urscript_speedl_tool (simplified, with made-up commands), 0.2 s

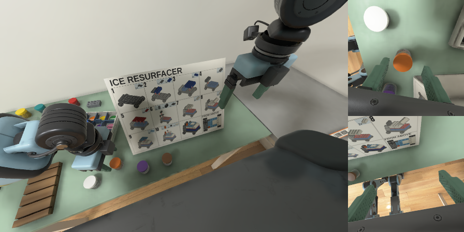R 189 234 236, 0 100 0, 95 0 33, 110. L -218 404 121, -1 100 0, -3 0 100, 58. Base. Camera 477, 0 80 60, 100 0 0

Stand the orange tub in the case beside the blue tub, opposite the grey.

right: speedl(in_tool([0.000, 0.000, 0.000, 0.00, 0.00, 0.00]), a=5)
right: rq_move(0)
left: speedl(in_tool([-0.019, -0.013, 0.003, -0.02, 0.01, -0.09]), a=5)
left: rq_move(121)
set_base([0.000, 0.000, 0.00])
